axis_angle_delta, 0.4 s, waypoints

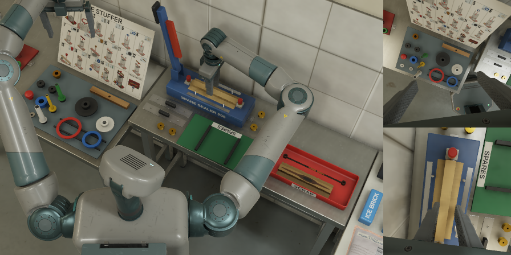R 653 -239 916, 0 0 -100, -87 50 0, 33. L 682 231 1192, 0 0 -100, 0 -100 0, 128. Base. Camera -488 -181 2447, 53 1 -85, 0 -100 -2

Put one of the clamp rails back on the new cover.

right position: -3.9 4.4 2.6; rotation: -0.36 0.92 -0.14 0.1; gripper: 2.2
left position: -0.1 -0.1 0.1; rotation: 0.08 -0.99 0.10 0.1
base: 0.0 0.0 0.0
